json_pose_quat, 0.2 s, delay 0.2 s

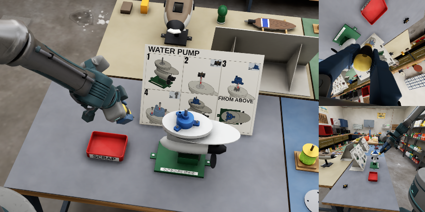R 503 -123 307, 57 7 -82, 51 75 42, 31. Base. Camera -182 -582 1192, 61 30 -73, 47 -88 3
{"arm": {"position": [0.503, -0.123, 0.307], "rotation": [0.268, 0.326, 0.896, 0.136], "gripper": 0.031}, "base": [0.000, 0.000, 0.000]}

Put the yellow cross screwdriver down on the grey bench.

{"arm": {"position": [0.484, -0.112, 0.283], "rotation": [0.253, 0.385, 0.883, 0.092], "gripper": 0.000}}
